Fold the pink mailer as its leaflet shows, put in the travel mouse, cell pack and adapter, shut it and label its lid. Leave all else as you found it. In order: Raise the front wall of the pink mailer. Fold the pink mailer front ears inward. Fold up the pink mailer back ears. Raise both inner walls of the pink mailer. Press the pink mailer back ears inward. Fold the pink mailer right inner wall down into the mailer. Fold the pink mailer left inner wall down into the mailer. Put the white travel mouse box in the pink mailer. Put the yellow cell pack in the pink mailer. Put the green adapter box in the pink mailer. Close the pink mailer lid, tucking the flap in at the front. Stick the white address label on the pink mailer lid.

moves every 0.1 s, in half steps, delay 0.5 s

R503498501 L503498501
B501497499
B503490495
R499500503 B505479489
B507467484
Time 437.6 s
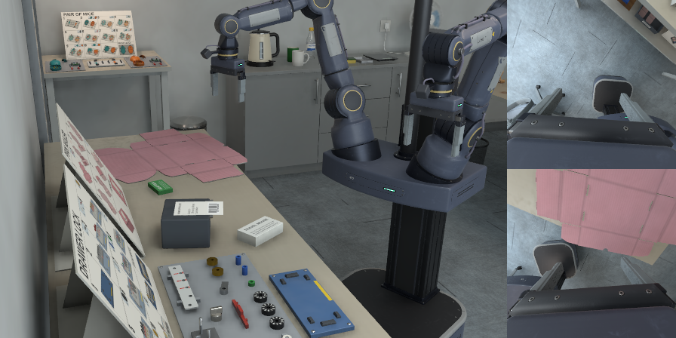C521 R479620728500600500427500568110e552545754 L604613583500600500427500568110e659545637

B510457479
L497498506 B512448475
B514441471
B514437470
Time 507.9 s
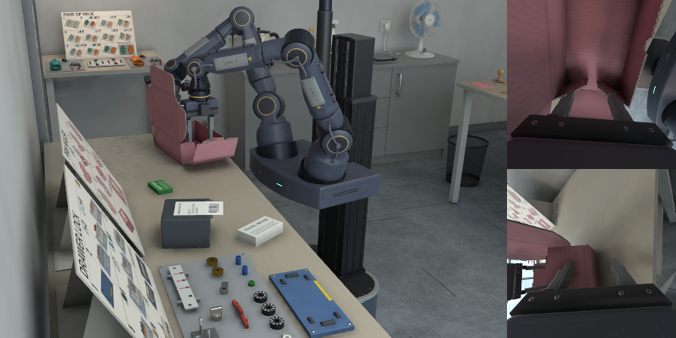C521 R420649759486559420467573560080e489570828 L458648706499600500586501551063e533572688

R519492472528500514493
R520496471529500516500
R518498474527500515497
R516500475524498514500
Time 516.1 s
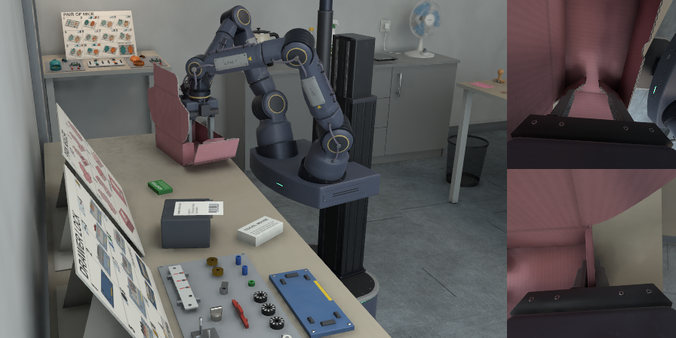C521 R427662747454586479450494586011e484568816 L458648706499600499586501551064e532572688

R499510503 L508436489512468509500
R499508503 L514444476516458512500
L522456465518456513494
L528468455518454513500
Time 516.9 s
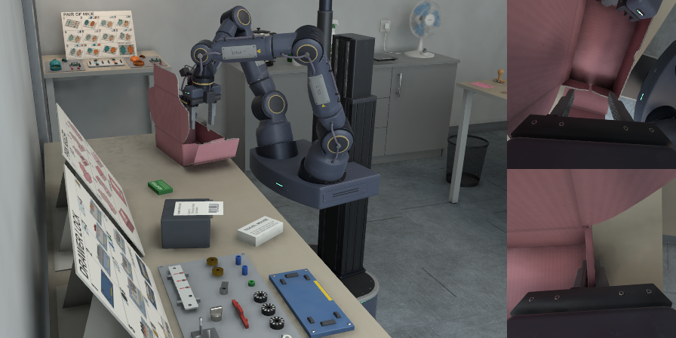C521 R427662747454586479450494586011e484568817 L461634702491599509570500572064e543569687

L532496446517456514495
L534498445518456513500
L532498446518456513495
L531502444518454513500
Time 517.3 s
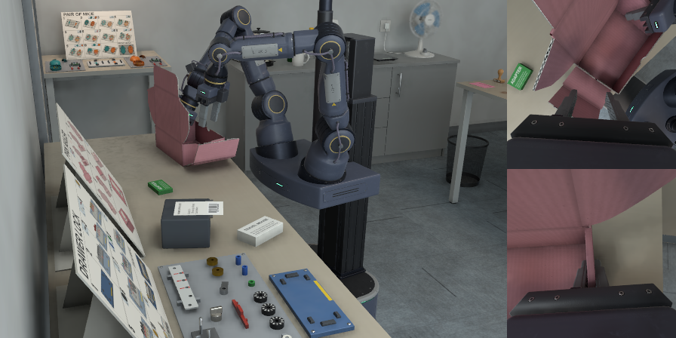C521 R427662747454586479450494586011e484568817 L467630691478596516543495590049e558566684

L528506443518454513496
L522516445517454511500
L514526451516456512495
L500538466517456514500
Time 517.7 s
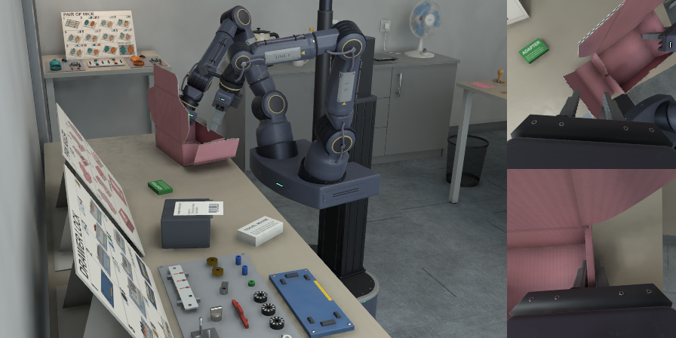C521 R427662747454586479450494586011e484568817 L473630680464591519514485598039e570565685

L486548478517456514500
L475554491517456511500
L474550498516460512500
L483532502509472509500
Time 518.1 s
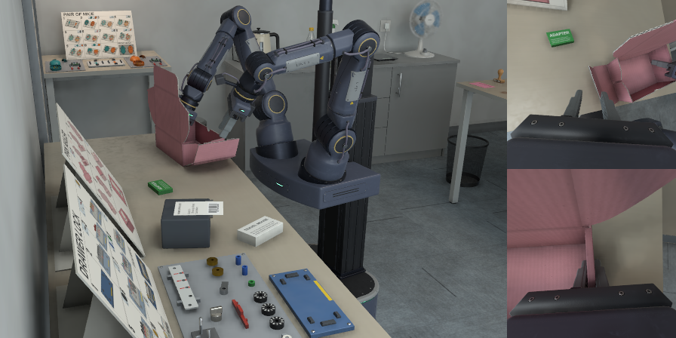C521 R427662747454586479450494586011e484568817 L478633669450585516484473595030e578565688

L494512501505488504500
hold
L500500500500500500500
L501500502
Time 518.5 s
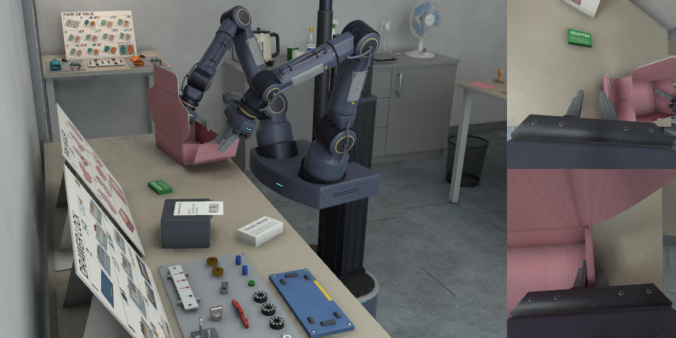C521 R427662747454586479450494586011e484568817 L474642666440580510462461584030e577565687

hold
L498500505503500501525
L487508523513498507500
L475518546523498513540
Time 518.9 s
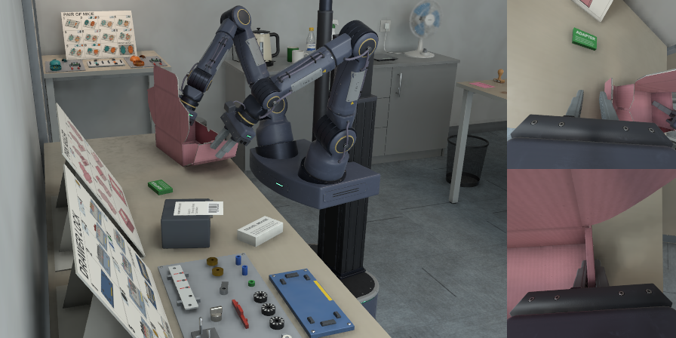C521 R427662747454586479450494586011e484568816 L472645666437577507456457579030e575565686

L467520557530498518540
L466514559531500519538
L472508552527500517500
L477506545521500514512
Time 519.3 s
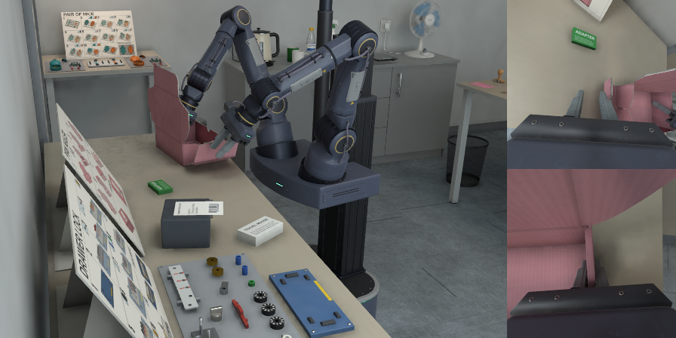C521 R427662747454586479450494586011e484568816 L472645667437577508456456578030e575566686

L480506538517500511500
L480504538516500509492
L478500539
L479494541500502500482
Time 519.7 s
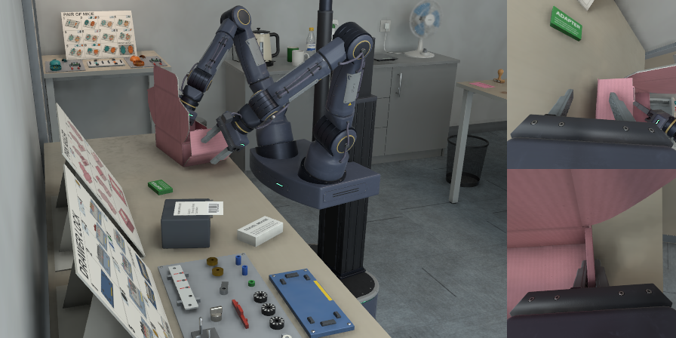C521 R427662747454586479450494586011e484568817 L465649679427565523463434566077e570567682

L483488535490502494500
L487486530484502491478
L487488530478502485500
L485492531473500483497
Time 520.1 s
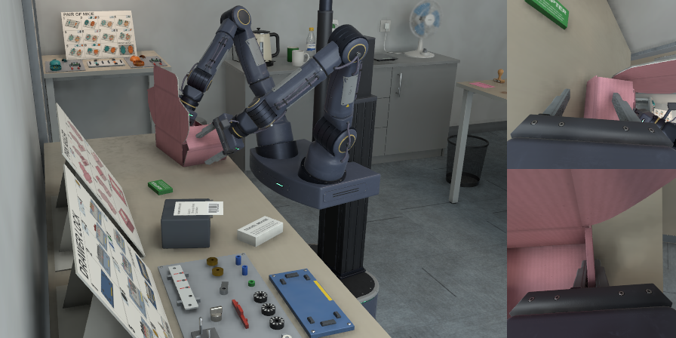C521 R427662747454586479450494586011e484568817 L460649687423557529467425558080e566568679

L484494529471500484500
L487498526474500487496
L487500523476500486500
L486504521476500486500
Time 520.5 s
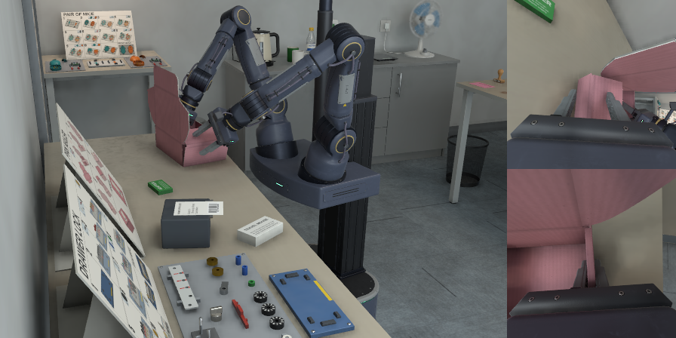C521 R427662747454586479450494586011e484568816 L457647692426562525464432563057e565567681

L492508514473500485500
L497516506470500482496
L499518503467500482500
L499520503467500482497
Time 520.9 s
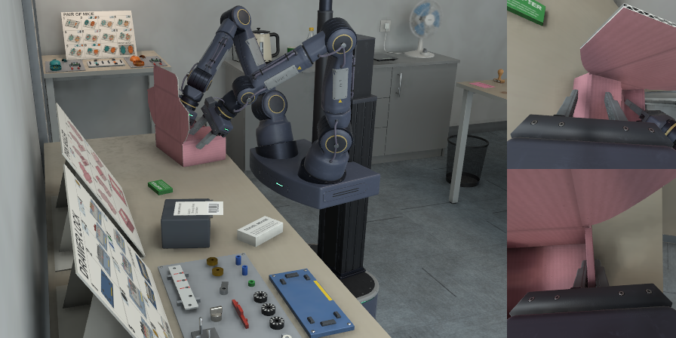C521 R427662747454586479450494586011e484568816 L454646698433573513457448574050e561564690

L500522500471500484500
L500526500476500486496
L502526499479500486500
L501528502482500487495
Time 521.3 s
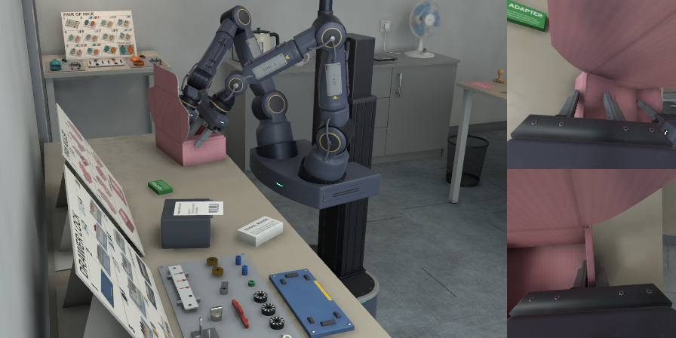C521 R427662747454586479450494586011e484568816 L453648700442581498453469582046e556562700

L502528499489500492500
L502530499498502496495
L504532498502502499500
L504530498500500500484
